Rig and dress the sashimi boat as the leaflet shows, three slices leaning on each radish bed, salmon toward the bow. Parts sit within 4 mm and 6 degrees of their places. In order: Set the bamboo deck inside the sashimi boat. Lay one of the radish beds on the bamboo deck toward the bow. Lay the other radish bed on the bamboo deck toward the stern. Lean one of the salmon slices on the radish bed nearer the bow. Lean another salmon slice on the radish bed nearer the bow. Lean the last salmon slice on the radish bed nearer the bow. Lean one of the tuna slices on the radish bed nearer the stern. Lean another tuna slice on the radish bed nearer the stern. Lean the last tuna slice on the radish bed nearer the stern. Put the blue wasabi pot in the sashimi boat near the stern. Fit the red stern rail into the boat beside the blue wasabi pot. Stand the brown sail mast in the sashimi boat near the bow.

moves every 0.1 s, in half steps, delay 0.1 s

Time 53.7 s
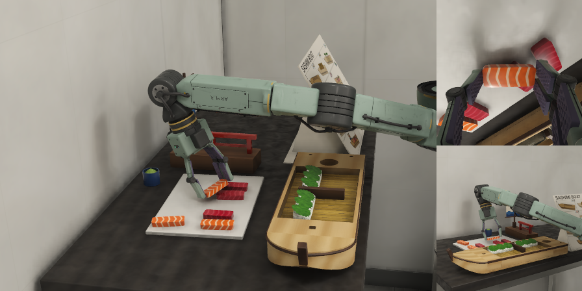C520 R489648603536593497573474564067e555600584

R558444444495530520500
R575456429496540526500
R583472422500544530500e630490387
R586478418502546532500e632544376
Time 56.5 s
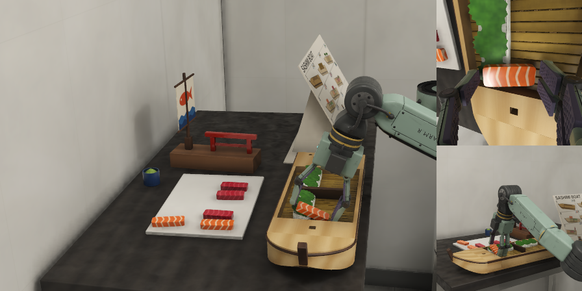C520 R542643553465593509590536477077e643629537

R504488498
R510474497
R512464497
R506458500500500500503
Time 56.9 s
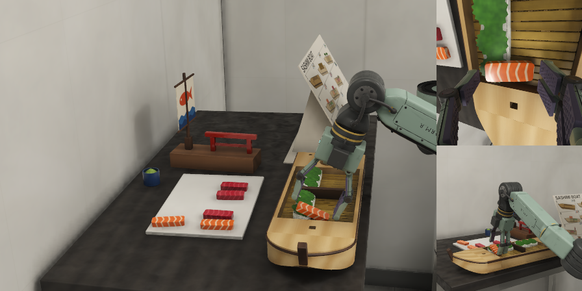C520 R544639553465593509590536477077e643627537

R484450503498500496500e476446502
R459446509497498490500e456410507
R425460517497496484500e417402512
R399482523495494480500
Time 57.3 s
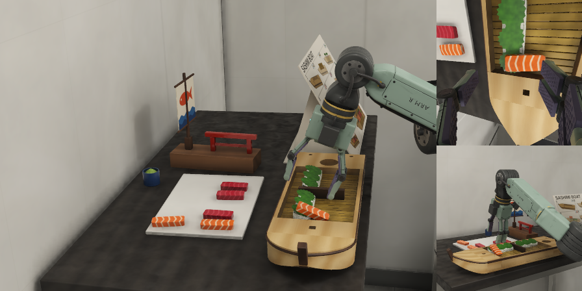C520 R538628554470595507592531477080e638615538

R382500526494494478500
R382512528494492476500
R384526528494492478500
R390538526495494480500
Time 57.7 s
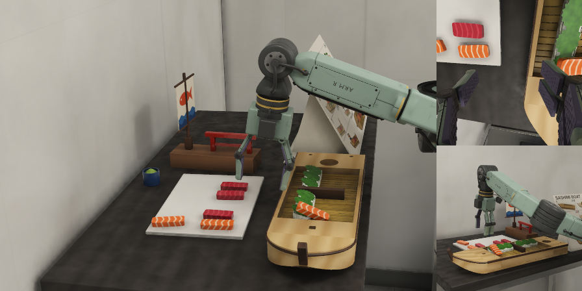C520 R513628560487599503597513481080e608601544

R403554521495496484500
R423566517497496488500
R451570511497496492500
R474562506498498496500
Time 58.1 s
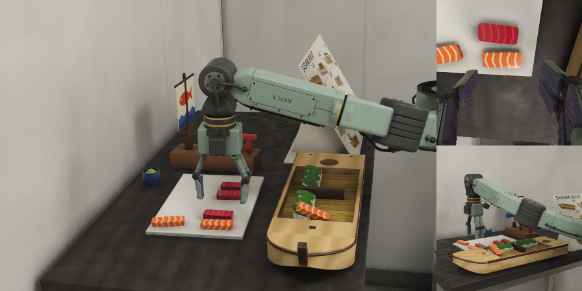C520 R494640564499600501599501484080e583602554

R490546501
R496528500
R500514500
hold
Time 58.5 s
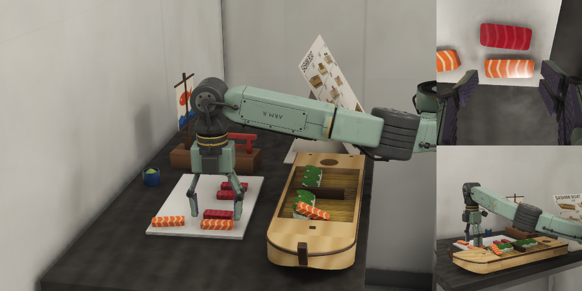C520 R492649565500600500599500485080e580607555

R500500500
hold
R500502500
R500510502
R500518504
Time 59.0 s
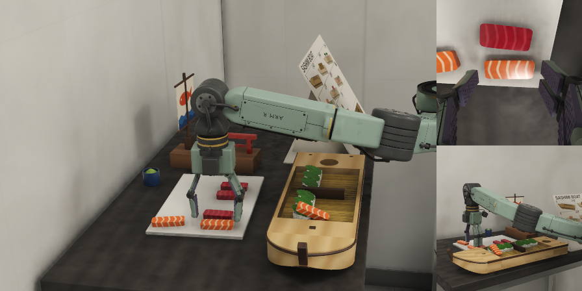C520 R492649565500600500599500485080e580607554

R500520502
R500518500
R500512500
R500506500500500500486
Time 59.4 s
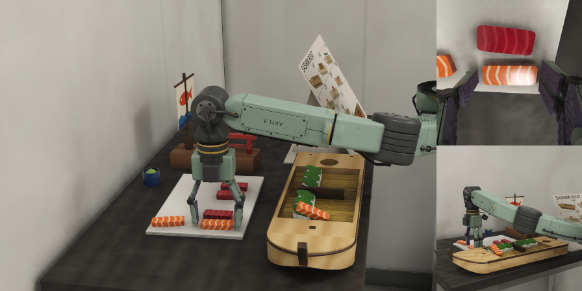C520 R492653565500600500599500485080e580609554

hold
hold
hold
R500500500500500500493
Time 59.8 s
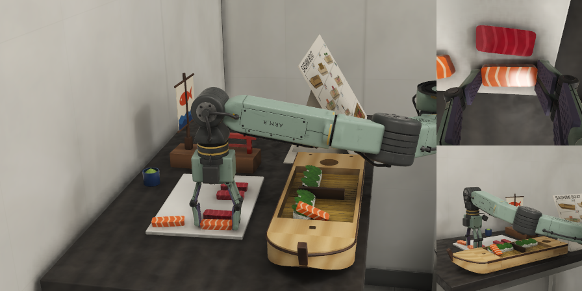C520 R492653565500600500599500485069e580609553

hold
R500498500
R500486500
R502468500
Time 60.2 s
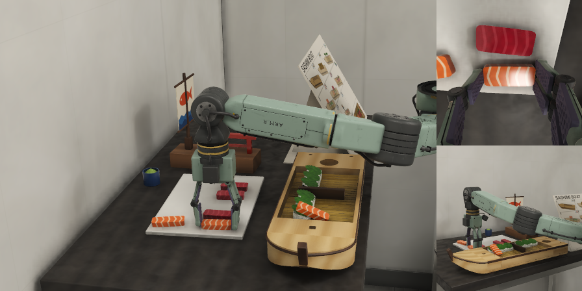C520 R492653565500600500599500485065e580609553

R510438501500500502500
R524416500500500504500
R552412496501502510500
R582422494503506516500
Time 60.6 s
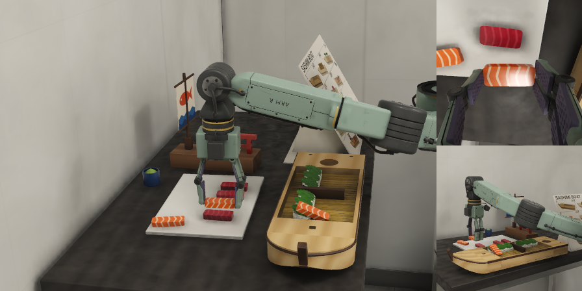C520 R496638565497600500599503485065e582603554

R604440493506506522500
R618458494506506524500
R624476493506506524500
R620490494506506522500
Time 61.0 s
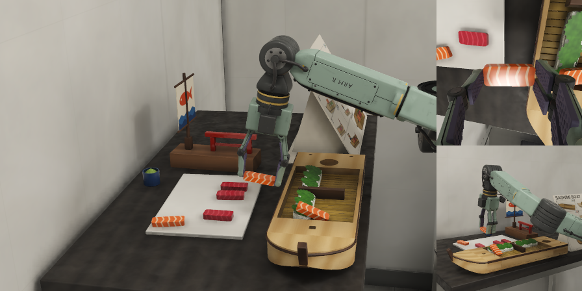C520 R519627564480598503596520481065e609600544

R612510494507506520500
R592526496507506516500
R566542497505504512500
R538550499502502506500
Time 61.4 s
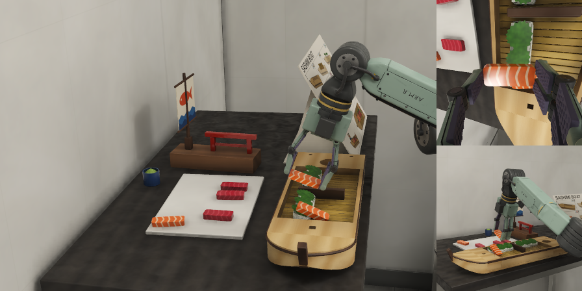C520 R541629562466594507591535478065e638612538

R518542499502502502500
R506526500
R502514500
hold
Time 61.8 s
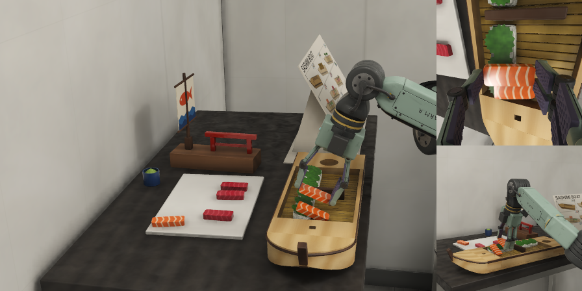C520 R545637562464593509590537477065e646620538

hold
hold
R498510500
R498520498
R500524498
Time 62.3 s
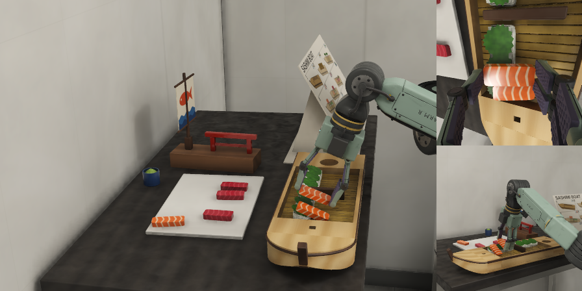C520 R545638562465593509590536477065e646621538

R500520500
R500512500
R500506500500498500512
hold
